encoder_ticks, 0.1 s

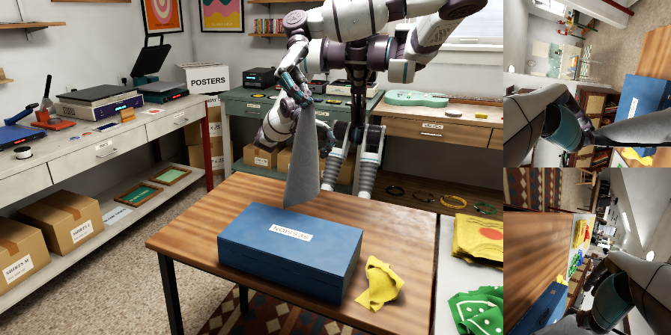R joints 30 25 -21 139 39 -58 -79, 587 -19 1007, 91 16 -38, -17 99 1, 39, tips 22 28 153, 30 87 154, 6 88 154. L joints 142 18 -107 105 63 -91 51, 740 -8 1221, 23 63 -74, -94 35 1, 0, tips 21 -48 154, 30 -63 155, 6 -62 155. Torso joints 475. Base. Camera 1655 294 1456, -80 -42 -42, -45 89 -2
2392,2335,1803,3628,2496,1393,1144,39,22,28,153,30,87,154,6,88,154,3660,2254,827,3239,2761,1016,2623,0,21,-48,154,30,-63,155,6,-62,155,475,0,0,2048

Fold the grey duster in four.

2405,2339,1796,3611,2514,1405,1130,32,22,32,153,30,84,154,6,83,154,3660,2253,827,3238,2761,1016,2623,0,24,-75,144,28,-45,148,7,-54,151,475,0,0,2048
